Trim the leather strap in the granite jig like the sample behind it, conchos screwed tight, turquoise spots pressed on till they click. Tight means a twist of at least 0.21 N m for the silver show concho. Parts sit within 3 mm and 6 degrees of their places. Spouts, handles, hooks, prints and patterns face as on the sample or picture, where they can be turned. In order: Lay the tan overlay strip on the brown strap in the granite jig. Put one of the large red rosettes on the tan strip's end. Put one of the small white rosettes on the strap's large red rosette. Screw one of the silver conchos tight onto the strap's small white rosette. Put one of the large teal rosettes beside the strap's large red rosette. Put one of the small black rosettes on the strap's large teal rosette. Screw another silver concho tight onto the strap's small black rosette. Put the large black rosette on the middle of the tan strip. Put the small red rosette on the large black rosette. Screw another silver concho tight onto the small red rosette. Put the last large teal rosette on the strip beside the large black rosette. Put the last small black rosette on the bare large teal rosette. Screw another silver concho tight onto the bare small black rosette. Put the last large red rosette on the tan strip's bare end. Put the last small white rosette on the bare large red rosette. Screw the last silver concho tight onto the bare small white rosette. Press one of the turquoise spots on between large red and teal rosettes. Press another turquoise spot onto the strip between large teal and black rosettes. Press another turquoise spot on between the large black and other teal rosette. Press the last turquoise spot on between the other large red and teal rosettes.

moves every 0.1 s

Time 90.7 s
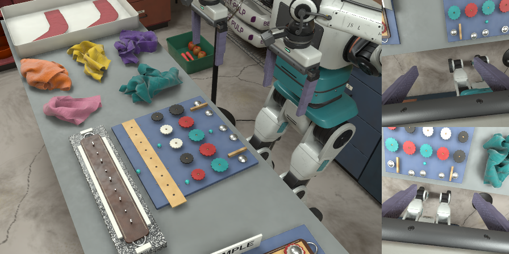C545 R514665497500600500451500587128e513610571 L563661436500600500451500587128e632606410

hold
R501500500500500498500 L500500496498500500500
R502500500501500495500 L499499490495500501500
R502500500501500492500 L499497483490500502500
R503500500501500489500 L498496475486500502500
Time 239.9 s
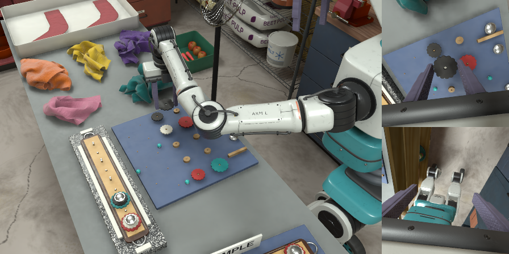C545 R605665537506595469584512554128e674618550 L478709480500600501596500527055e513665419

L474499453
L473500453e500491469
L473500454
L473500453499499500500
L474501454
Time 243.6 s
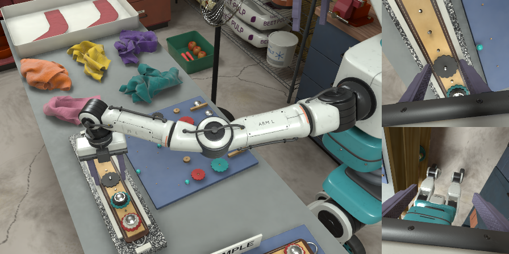C545 R605665537506595469584512554128e674618550 L441722414500600500597500525066e514660399

L501487500
L507478501500503500500
L516473502500505500487
L528476502500506500500
L538482504500507500500
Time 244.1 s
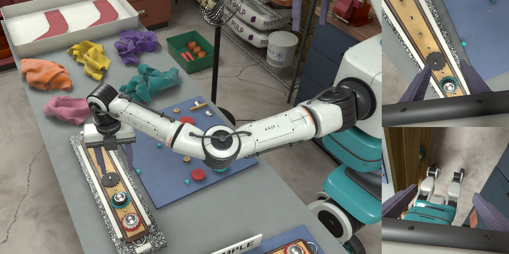C545 R605665537506595469584512554128e674618550 L449711415499600500599501516066e517657388

L546489506500508500500
L551495507501508499500
L553499507501508498500e522476465
L553500507501508498500
L552502507501508498500
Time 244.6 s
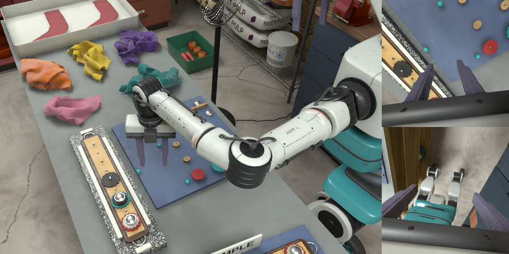C545 R605665537506595469584512553128e674618550 L477708419498600499600502501053e529645367

L553503506501507498500
L552506506501507498500
L550510506501508499500
L543517506501508499500
L534523505501507499500
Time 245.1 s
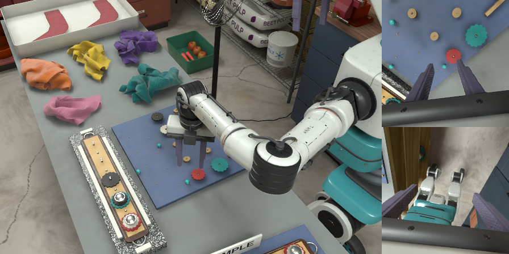C545 R605665537506595469584512554128e674618550 L503714422499600500599501487053e540636357

L521524504500505499500
L511520502500503499500
L505515501
L501509500
L500504500
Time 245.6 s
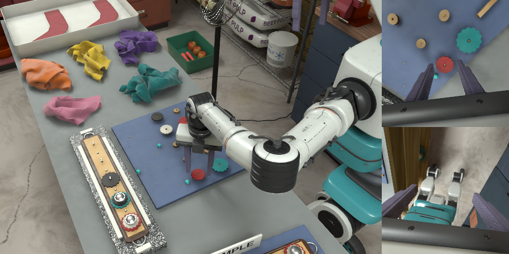C545 R605665537506595469584512554128e674618550 L507723422500600500599500483053e540636357

hold
hold
L499505500
L498510499
L499510499
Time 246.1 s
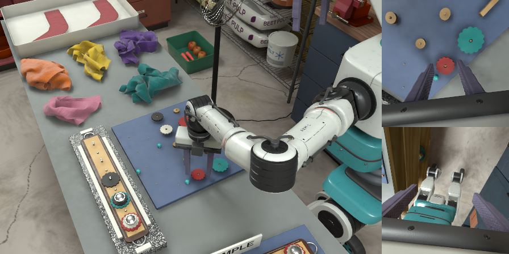C545 R605665537506595469584512554128e674618550 L506726422500600500599500483053e539636358

L500507500
L500504501
hold
hold
L500500500500500500490
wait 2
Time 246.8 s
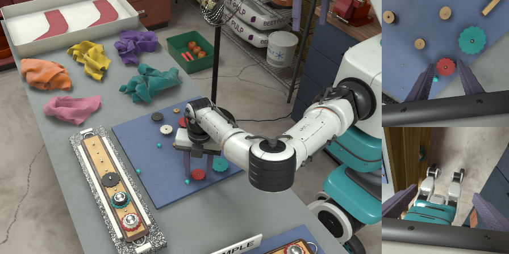C545 R605665537506595469584512553128e674618550 L506727422500600500599500483053e539636358

hold
hold
L500500500500500500497
hold
hold
